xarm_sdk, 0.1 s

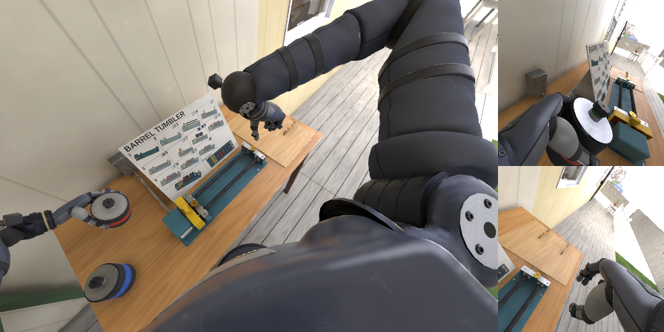R 427 -225 1163, 0 0 -100, 38 -92 0, 42, tips 15 18 124, 23 75 125, 6 75 125, -10 40 66, -22 39 60. L 472 322 986, -35 -70 -63, -91 41 5, 96, tips 15 11 123, 20 -102 125, 3 -99 126, -13 -100 122, -28 -96 107. Base. Camera 113 -28 1554, 47 -22 -85, -43 -90 0
right.set_servo_cartesian([426.8, -225.0, 1163.4, -179.9, 0.3, 22.5])
right.set_gripper_position(371)
right.move_thumb(14.9, 18.4, 124.3)
right.move_index(23.3, 75.2, 125.0)
right.move_middle(6.2, 75.4, 125.3)
right.move_ring(-9.8, 40.1, 65.7)
right.move_little(-21.5, 38.6, 59.6)
left.set_servo_cartesian([472.0, 321.8, 985.7, 175.5, -51.2, -110.6])
left.set_gripper_position(850)
left.move_thumb(14.9, 11.4, 122.8)
left.move_index(19.9, -101.6, 124.7)
left.move_middle(3.3, -99.1, 125.6)
left.move_ring(-13.4, -99.7, 121.8)
left.move_little(-28.4, -95.7, 106.5)
base.move(0.0, 0.0, 0.0)

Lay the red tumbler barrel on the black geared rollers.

right.set_servo_cartesian([426.5, -225.7, 1163.5, -179.8, 0.2, 22.5])
right.set_gripper_position(370)
right.move_thumb(14.9, 18.6, 124.3)
right.move_index(23.4, 76.0, 125.6)
right.move_middle(6.2, 75.0, 125.2)
right.move_ring(-9.8, 40.1, 65.1)
right.move_little(-21.1, 38.7, 59.0)
left.set_servo_cartesian([463.4, 287.2, 994.9, 175.0, -43.7, -125.3])
left.set_gripper_position(725)
left.move_thumb(17.0, -25.7, 126.7)
left.move_index(20.4, -84.8, 127.9)
left.move_middle(4.1, -83.0, 124.9)
left.move_ring(-11.8, -92.6, 122.7)
left.move_little(-27.3, -93.6, 107.4)
